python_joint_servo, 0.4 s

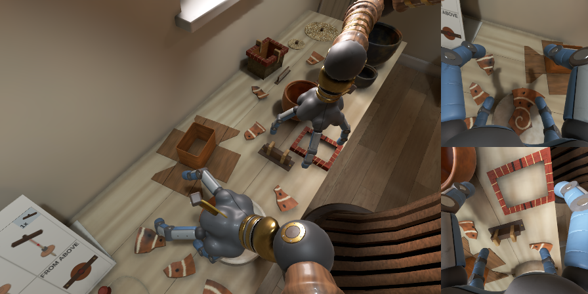R joints 61 61 -111 137 55 -99 -16, 422 -169 109, 1 -3 -100, -8 100 -3, 185, tips 0 -103 179, 103 0 179, 0 102 179, -103 0 179. L joints 55 89 -126 130 5 -55 -118, 668 178 176, 74 -22 -64, 34 -69 63, 146, tips 0 83 179, 82 0 179, 0 -82 179, -83 0 179. Torso joints 411. Base. Camera 546 334 720, 17 -53 -83, -96 -29 -2
right.servo_j([1.068, 1.063, -1.933, 2.383, 0.954, -1.735, -0.283])
right.gripper.move(0.185)
right.move_thumb(0.000, -0.103, 0.179)
right.move_index(0.103, 0.000, 0.179)
right.move_middle(0.000, 0.102, 0.179)
right.move_ring(-0.103, 0.000, 0.179)
left.servo_j([0.968, 1.556, -2.206, 2.267, 0.087, -0.952, -2.053])
left.gripper.move(0.146)
left.move_thumb(0.000, 0.083, 0.179)
left.move_index(0.082, 0.000, 0.179)
left.move_middle(0.000, -0.082, 0.179)
left.move_ring(-0.083, 0.000, 0.179)
torso.move(0.411)
base.move(0.000, 0.000, 0.000)

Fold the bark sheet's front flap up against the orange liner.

right.servo_j([1.228, 1.007, -2.037, 2.446, 0.868, -1.749, -0.059])
left.servo_j([0.939, 1.578, -2.250, 2.300, 0.038, -1.014, -2.100])
